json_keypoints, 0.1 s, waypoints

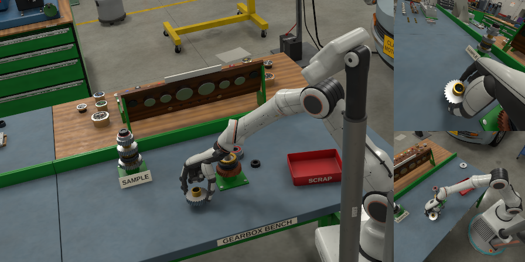R 458 554 51, -28 19 -94, 57 82 -1, 51, tips 22 17 177, 20 115 178, 9 64 89, -14 61 79, -32 60 72. Base. Camera -1033 524 1249, 85 0 -53, -8 -99 -12
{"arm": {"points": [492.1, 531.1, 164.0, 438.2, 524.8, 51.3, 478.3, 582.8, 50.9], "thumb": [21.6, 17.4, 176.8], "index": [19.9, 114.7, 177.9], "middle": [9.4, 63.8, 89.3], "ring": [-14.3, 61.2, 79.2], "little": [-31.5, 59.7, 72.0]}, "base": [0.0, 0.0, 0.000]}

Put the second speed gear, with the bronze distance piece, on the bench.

{"arm": {"points": [491.7, 527.3, 154.7, 442.4, 530.2, 41.9, 475.4, 574.7, 42.2], "thumb": [24.8, 54.9, 169.8], "index": [24.7, 77.6, 171.0], "middle": [9.4, 63.9, 89.4], "ring": [-14.6, 61.2, 79.1], "little": [-31.0, 59.6, 72.0]}, "base": [-0.3, 0.0, 0.000]}
